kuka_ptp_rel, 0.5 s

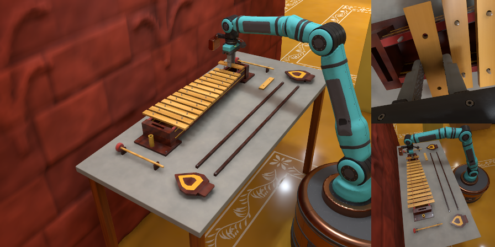R joints 44 20 81 0 79 -13, 637 -554 891, 0 0 -100, 51 86 0, 29. Base. Camera 644 1367 1800, 11 -82 -56, -99 -10 -5

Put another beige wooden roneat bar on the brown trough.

PTP_REL {A1 0.09, A2 0.20, A3 0.22, A4 0.49, A5 -0.35, A6 -0.20}
GRIP(0.0)
